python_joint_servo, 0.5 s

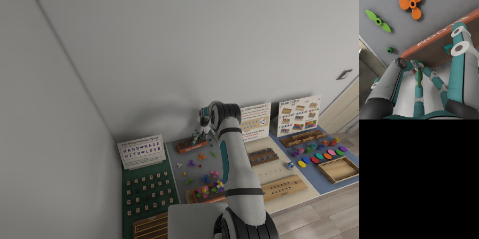R joints 2 71 67 0 42 -27, 708 -26 84, 0 0 -100, 91 42 0, 16, tips 0 -15 147, 97 -32 141, 10 13 147, -9 12 147, -98 -32 140. Torso joints 824. Base. Camera 24 183 1009, 69 -4 -73, -5 -100 0
arm.servo_j([0.041, 1.232, 1.170, 0.000, 0.739, -0.471])
arm.gripper.move(0.016)
arm.move_thumb(0.000, -0.015, 0.147)
arm.move_index(0.097, -0.032, 0.141)
arm.move_middle(0.010, 0.013, 0.147)
arm.move_ring(-0.009, 0.012, 0.147)
arm.move_little(-0.098, -0.032, 0.140)
torso.move(0.824)
base.move(0.000, 0.000, 0.000)

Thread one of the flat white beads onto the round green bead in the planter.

arm.servo_j([0.041, 1.234, 1.170, 0.000, 0.735, -0.471])
arm.gripper.move(0.017)
arm.move_thumb(0.000, -0.016, 0.147)
arm.move_middle(0.010, 0.014, 0.147)
arm.move_ring(-0.009, 0.013, 0.147)
